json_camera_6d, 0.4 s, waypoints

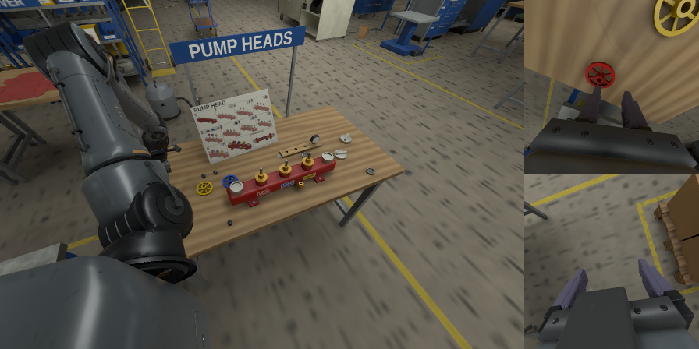R 239 649 437, 46 45 77, 26 76 -60, 94. L -436 27 828, -19 74 64, 69 57 -46, 38. Base. Head 75 52. Camera 1594, 0 -62 -78
{"right": {"position": [0.239, 0.649, 0.437], "rotation": [0.849, -0.476, -0.229, 0.264, 0.758, -0.597], "gripper": 0.094}, "left": {"position": [-0.436, 0.027, 0.828], "rotation": [0.702, -0.355, 0.617, 0.687, 0.567, -0.455], "gripper": 0.038}, "base": [0.000, 0.000, 0.000], "head": [1.305, 0.900]}

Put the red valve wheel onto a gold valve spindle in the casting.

{"right": {"position": [0.239, 0.650, 0.436], "rotation": [0.849, -0.476, -0.229, 0.264, 0.757, -0.597], "gripper": 0.094}, "left": {"position": [-0.478, 0.062, 0.868], "rotation": [0.582, -0.414, 0.700, 0.794, 0.477, -0.377], "gripper": 0.038}, "base": [0.000, 0.000, 0.000], "head": [1.304, 0.901]}
